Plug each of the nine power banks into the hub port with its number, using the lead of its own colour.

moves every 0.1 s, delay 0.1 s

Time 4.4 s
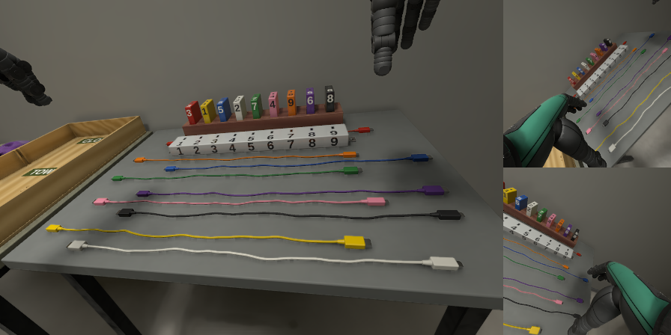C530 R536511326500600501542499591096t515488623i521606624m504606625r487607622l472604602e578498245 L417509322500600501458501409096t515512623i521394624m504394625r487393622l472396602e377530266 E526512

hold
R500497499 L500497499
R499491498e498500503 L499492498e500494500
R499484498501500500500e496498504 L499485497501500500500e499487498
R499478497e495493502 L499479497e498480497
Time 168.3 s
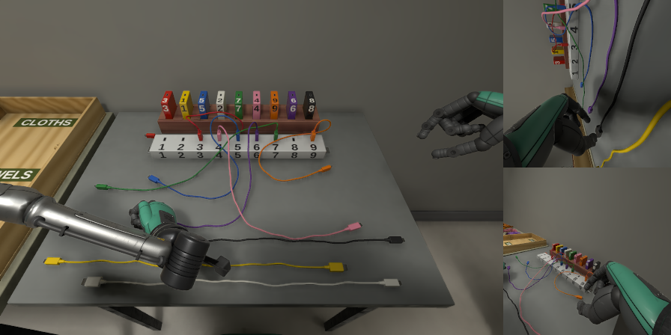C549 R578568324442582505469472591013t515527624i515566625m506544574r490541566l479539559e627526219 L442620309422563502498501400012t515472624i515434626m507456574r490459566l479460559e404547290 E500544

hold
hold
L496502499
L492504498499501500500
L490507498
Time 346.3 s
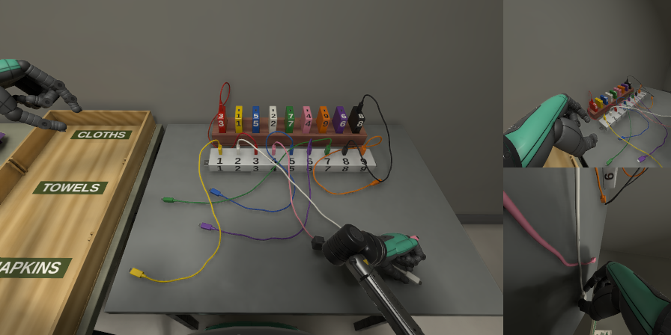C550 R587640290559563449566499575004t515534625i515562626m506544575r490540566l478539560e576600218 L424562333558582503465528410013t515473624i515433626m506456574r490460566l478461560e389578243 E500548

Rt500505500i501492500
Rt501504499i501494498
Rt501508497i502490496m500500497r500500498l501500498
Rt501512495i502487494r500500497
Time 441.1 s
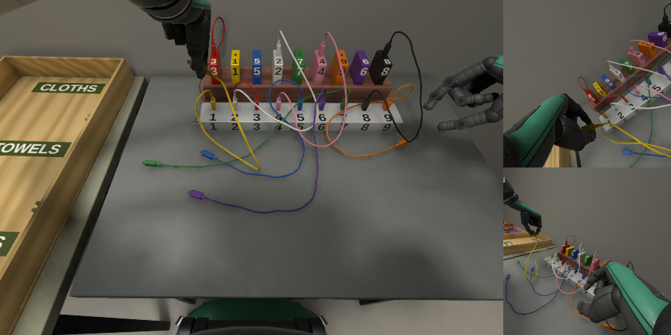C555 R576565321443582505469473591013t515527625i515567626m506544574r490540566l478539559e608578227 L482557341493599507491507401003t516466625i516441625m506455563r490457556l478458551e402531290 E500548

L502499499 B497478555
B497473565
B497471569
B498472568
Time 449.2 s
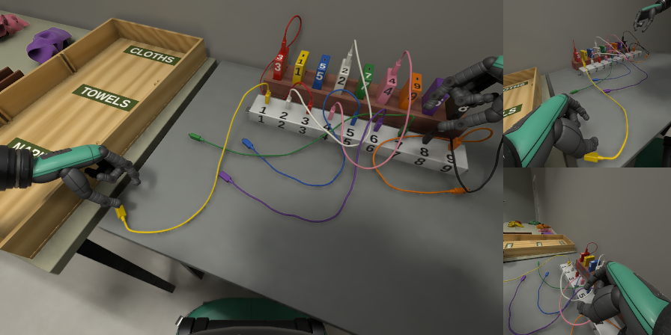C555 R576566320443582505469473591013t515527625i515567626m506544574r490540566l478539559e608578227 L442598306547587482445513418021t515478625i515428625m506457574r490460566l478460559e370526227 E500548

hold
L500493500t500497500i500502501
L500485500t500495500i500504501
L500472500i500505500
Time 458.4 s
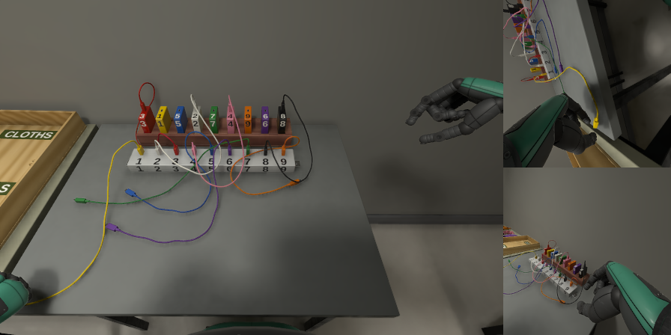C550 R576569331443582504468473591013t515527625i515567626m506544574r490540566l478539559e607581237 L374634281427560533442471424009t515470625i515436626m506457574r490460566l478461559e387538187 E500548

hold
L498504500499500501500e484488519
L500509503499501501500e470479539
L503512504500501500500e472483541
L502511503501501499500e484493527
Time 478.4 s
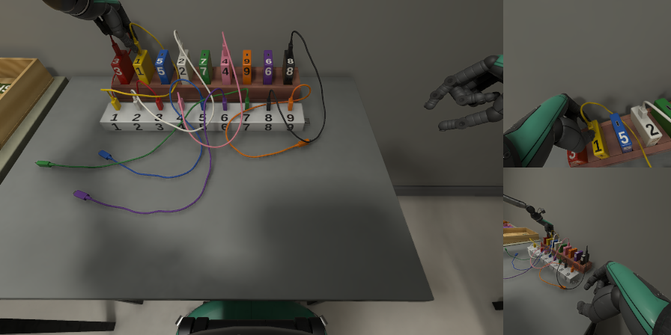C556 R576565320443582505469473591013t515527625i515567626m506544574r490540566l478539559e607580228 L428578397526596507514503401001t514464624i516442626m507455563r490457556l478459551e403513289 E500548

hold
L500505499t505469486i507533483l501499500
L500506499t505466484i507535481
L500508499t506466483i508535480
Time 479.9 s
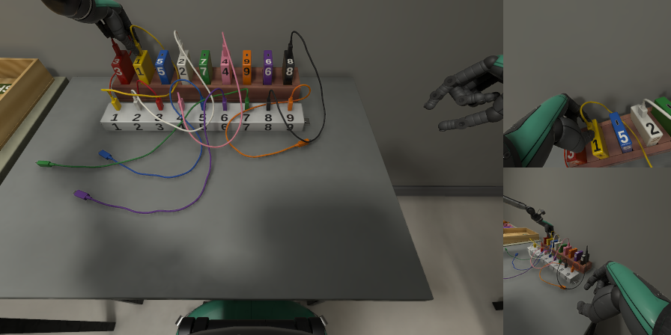C555 R576565320443582505469473591013t515527625i515567626m506544574r490540566l478539559e606580228 L428580397526596508514504401000t513464624i517443626m507455563r490457556l479458551e403514290 E500548

hold
L500510499t506469486i506532483m500500501r500500501l500500501
L500506499t503484494i502517492m500502503r500501502l500500503
L500503499t502502500i499498499m500500506r500501505l501503505
L499500499t502508501i499491500m500501506r500502505l501503507
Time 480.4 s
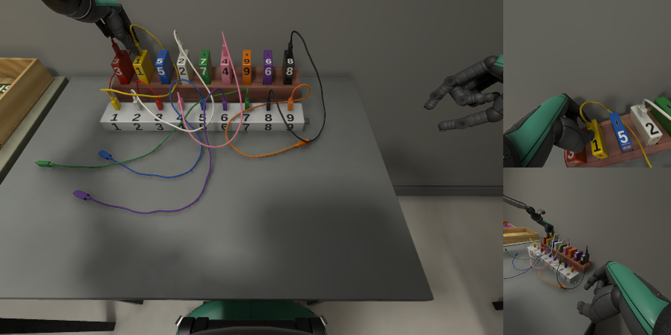C555 R576565320443582505469473591013t515527625i515567626m506544574r490540566l478539559e606580228 L428579397526596507514504401001t513465624i516442625m507456565r490457558l478458552e403514289 E500548

L498493499t502509501i499491500r500501505l501502507
L497483499i499492500m500500502r499501504l500500505
L494468499t501503500i500498500m500500502r499501505l500500504
L491456496t500500499m500500502l500500501
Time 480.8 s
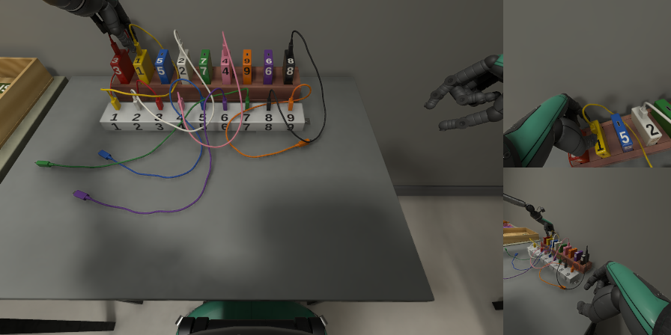C556 R576565320443582504469473591013t515527625i515567626m506544574r490540566l478539559e607580228 L427573396526596506514503401014t515474625i515432625m507456571r490459565l479461560e402511287 E500548

L489452487501501499500t500499500m500500502r500501502
L490457476501502499500i500501500m499500502r501500500l500500499
L491474463501503498500m499500502e472484465
L495490452501505498500
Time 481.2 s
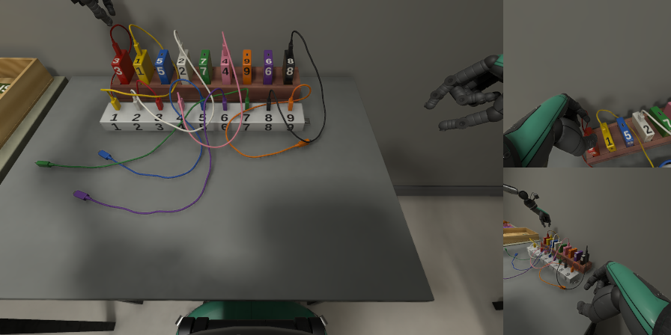C556 R576565320443582504469473591013t515527625i515567626m506544574r490540566l478539559e607580228 L423557387528596507512504401013t515473624i515433625m506457573r490460567l479461560e394504277 E500548

L497501446502506497500m500500501
L498505444502507496500
L499507445502508495500
L499508445503510495500
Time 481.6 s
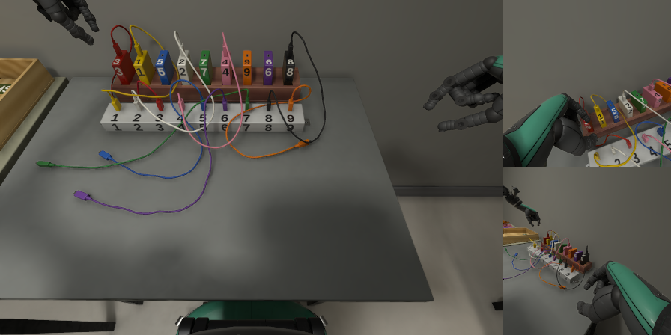C555 R576565320443582504469473591013t515527625i515567626m506544574r490540566l478539559e607580228 L422558368533594508504507400013t515473624i515433625m506457574r490460567l479461560e382506263 E500548

L500509445504512494500
L500509445505514492500
L500509448505515491500
L501509451505516491500
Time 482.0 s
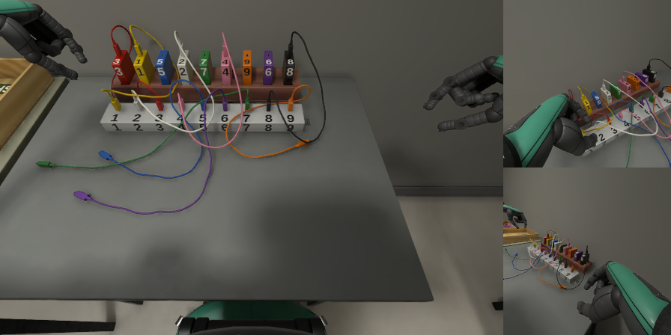C555 R576565320443582504469473591013t515527625i515567626m506544574r490540566l478539559e607580228 L423561345543590508488515402013t515473624i515433625m506457574r490460567l479461560e371524241 E500548

L501510453505516491500e506551460
L501509456505516492500e510543464
L500508465504513493500e511533474
L500505477503509495500
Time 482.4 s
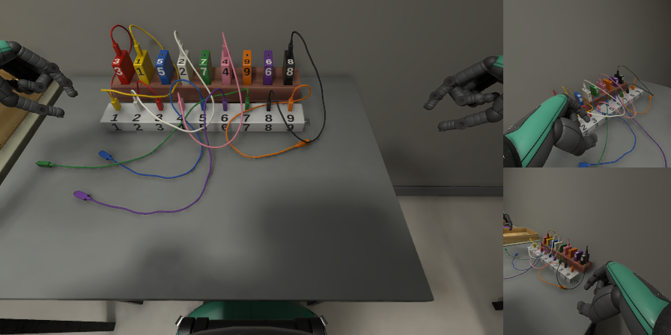C555 R576565320443582505469473591013t515527625i515567626m506544574r490540566l478539559e607580228 L424565326555583505469526409013t515473624i515433625m506457574r490460567l479461560e374550222 E500548

L500504488501505497500
hold
hold
L500500500499500500500
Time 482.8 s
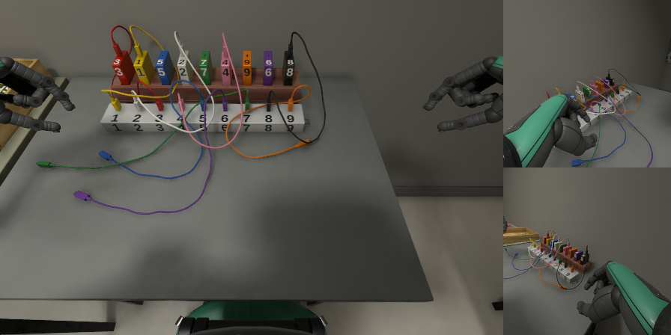C555 R576566320443582505469473591013t515527625i515567626m506544574r490540566l478539559e607580228 L424566322558582503466528410013t515473624i515433625m506457574r490460567l479461560e375553220 E500548

hold
hold
R500499500 L500499500
R500495500e499496500 L499494500e503506502
R500487499501500500500e499489500 L499486499e507508503
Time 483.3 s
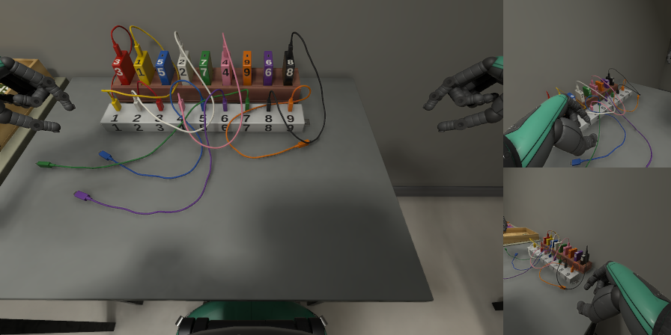C555 R576566320443582505469473591013t515527625i515567626m506544574r490540566l478539559e607580228 L424566322558582503466527410013t515473624i515433625m506457574r490460567l479461560e375553220 E500548

R500478499e500480499 L499478499501500500500e509504504
R500473499e501475500 L499474498e508498505
R500472499e501474501 L499473499e507493505
R500475500e501475500 L499476500e506489505
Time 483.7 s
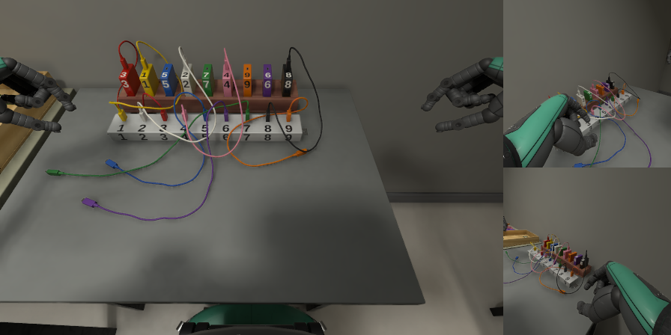C554 R576565323443582505468472591013t515527625i515567626m506544574r490540566l478539559e607580231 L424565325558582503466528410013t515473624i515433625m506457574r490460567l479461560e378562225 E500548

R500479501e500476498 L500479500e505487503
R500480501e500477498 L500479500e505486502
R501481500e499478498 L499480500500499500500e505487502
R501480500e499478499 L499480500e506487503
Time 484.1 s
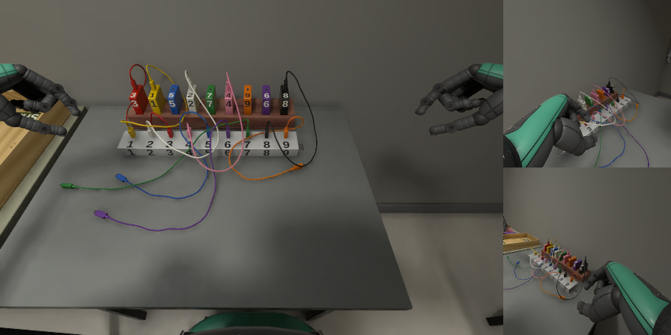C551 R576565327443582505468472591013t515527625i515567626m506544574r490540566l478539559e607580235 L424565329558581503465528410013t515473624i515433625m506457574r490460567l479461560e381567231 E500548

R500481500e499477498 L500481500e507488504
R499485500e498478497 L500485501e508488503
R500493500499500500500e498485497 L500492501499500500500e508495503
L500499500e505501503
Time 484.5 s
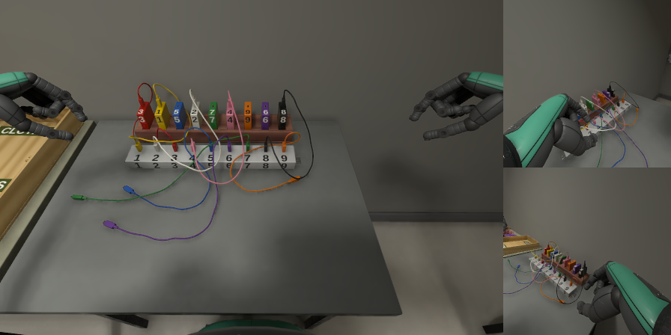C550 R576568330443582505468472591013t515527625i515567626m506544574r490540566l478539559e607581237 L424568332558582503466528410013t515473624i515433625m506457574r490460567l479461560e383572234 E500548

R500501501 L500501500
hold
hold
L500500499500500501500t500499500
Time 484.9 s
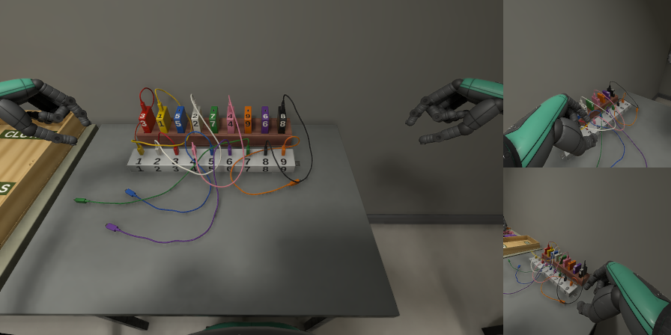C550 R576569331443582504468473591013t515527625i515567626m506544574r490540566l478539559e607582237 L424569332558582503466527410013t515473624i515433625m506457574r490460567l479461560e385574235 E500548

L499506498501499505500t500497499i500503499
L499514496502499510500t501487496i502513496m500500499r500500498l500499498
L499522495503498515500t500498500i500502500m500500501r500500499l500500499
L499527494504498518500t501489497i502510497m500500499r500500498l500500498
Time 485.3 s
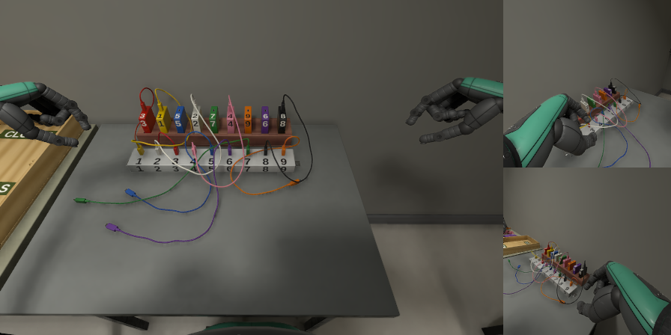C550 R576569331443582504468473591013t515527625i515567626m506544574r490540566l478539559e607582237 L423573332550587505464526410002t516465622i516441623m506457573r490460565l478461559e385574232 E500548

L499529493504498519500t502480493i503518493m500500497r500500497l501500497
L499530492504498519500t499501500i499499500m500499500r500500501l501500501
L499530493504497519500t499512504i498489504
L499530493504497520500t499512503m500500502l500500502
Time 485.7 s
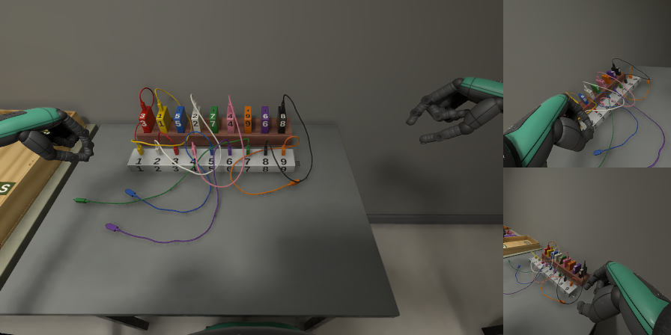C550 R576569331443582504468473591013t515527625i515567626m506544574r490540566l478539559e607582237 L422584329528595511462522410000t516458621i517447622m506457572r491460564l479461557e385575226 E500548

L499530493504497520500i499495502m500500501
L499531493504498519500
L499531493504498519500
L499531493504498520500
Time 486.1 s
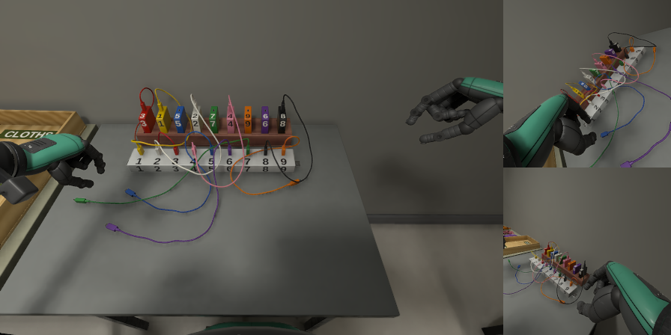C550 R576569331443582504468473591013t515527625i515567626m506544574r490540566l478539559e607582237 L420598327500598518460516410008t515470624i516437626m506456574r490460566l479461559e387575219 E500548

L498531493504497520500
L498531493504497519500
L498531494504497519500
L498532494504497520500
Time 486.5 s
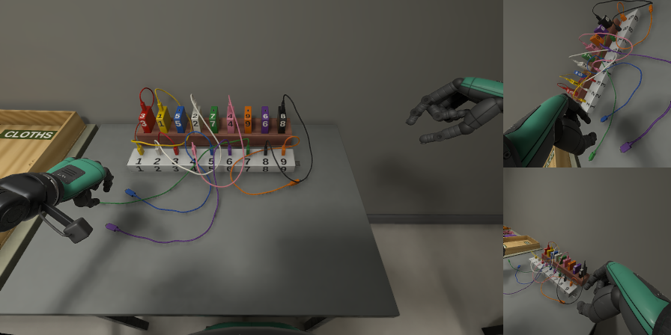C550 R576569331443582504468473591013t515527625i515567626m506544574r490540566l478539559e607582237 L419612324470592523460510409009t515470624i515437626m506456574r490460566l479461559e392579213 E500548

L497532493504497520500
L497532493504498520500
L497532493504498520500
L497531494504497519500
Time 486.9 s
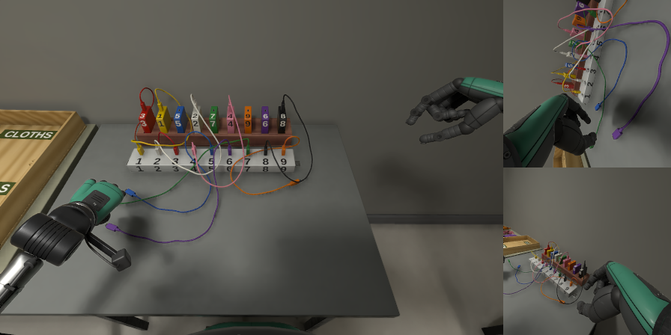C550 R576569331443582504468473591013t515527625i515567626m506544574r490540566l478539559e607582237 L417625321444579526462504408009t515470624i515437626m506456574r490460566l479461559e401585208 E500548

L498525495504498517500
L499519497503499513500
L499511498501499508500
hold
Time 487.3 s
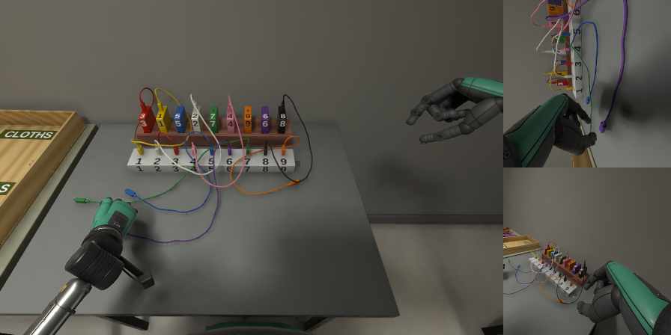C550 R576569331443582504468473591013t515527625i515567626m506544574r490540566l478539559e606582237 L416634320429565528464501407009t515470624i515437626m506456574r490460566l479461559e408589206 E500548

L499501500500500501500
hold
hold
L500499500
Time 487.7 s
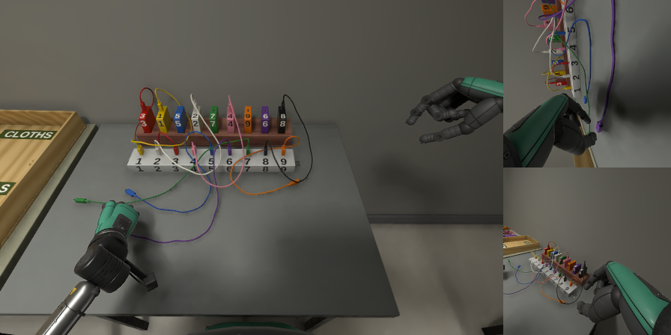C550 R576569331443582504468473591013t515527625i515567626m506544574r490540566l478539559e607582237 L416635320427563528464500407009t515470624i515437626m506456574r490460566l479461559e409590206 E500548

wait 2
L500503499
L501507499
L501510499
L501509500
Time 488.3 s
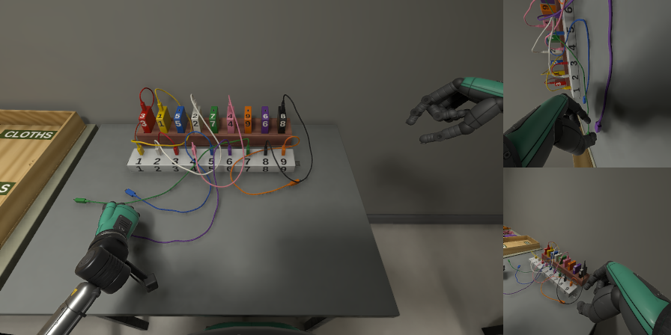C550 R576569331443582504468473591013t515527625i515567626m506544574r490540566l478539559e607582237 L416637319427563528464500407009t515470624i515437626m506456574r490460566l479461559e410590206 E500548

L500509500
L500507500
L500504500
L500502500
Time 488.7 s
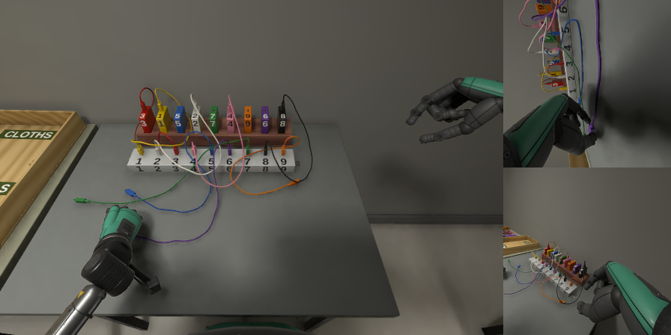C550 R576569331443582504468473591013t515527625i515567626m506544574r490540566l478539559e607582237 L416640320427563528464500407009t515470624i515437626m506456574r490460566l479461559e411591206 E500548

hold
hold
Lt500496500i500505500
hold
Lt500496500i501506500
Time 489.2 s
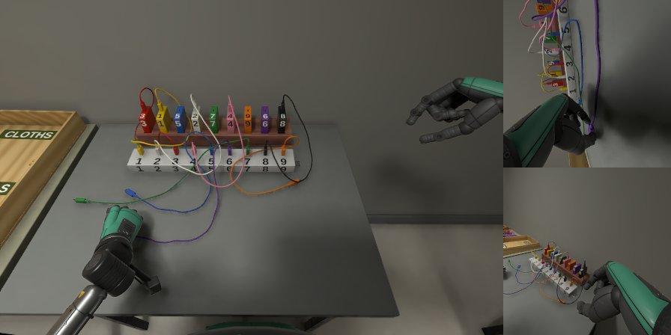C550 R576569331443582504468473591013t515527625i515567626m506544574r490540566l478539559e606582237 L416640320427563528464500407006t515469624i515438626m506456574r490460566l479461559e411591206 E500548

Lt500496500i501508499
Li501508499
Lt500498499i501507498
Lt501494498i502510496m500500498r500500498l500500499
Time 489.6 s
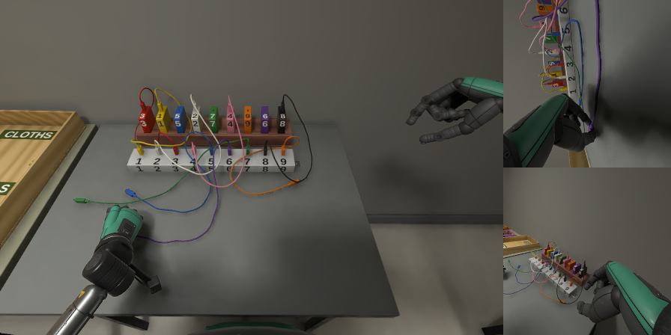C550 R576569331443582504468473591013t515527625i515567626m506544574r490540566l478539559e606582237 L416640320427563529464501407003t515466624i515440627m506456574r490460566l479461559e411591206 E500548

Lt501490497i502514495m500500497r500500497l500500497
Lt501490497m500500497l501500497
Lt501490497m500500497r500500497
L499499499m500500497r500500497l501499498
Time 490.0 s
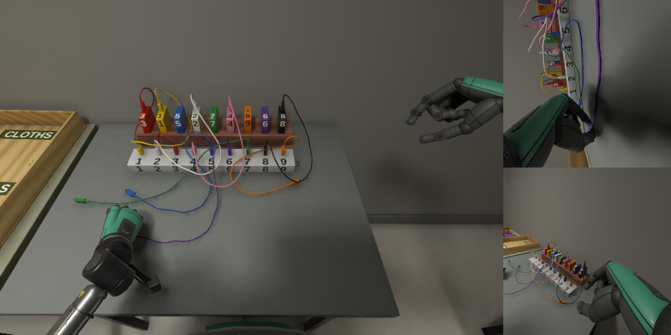C550 R576569331443582504468473591013t515527625i515567626m506544574r490540566l478539559e606582237 L416640320427563529464501407002t515466624i516441626m506456571r491460563l479461557e411591206 E500548

L499492499m500500497l500500498
L499486499m500500497r499500497l500500498
L500483500t501493498i501508497m500500497l500500498
L500487500t501496499i501505498m500500497r500499498l500499498
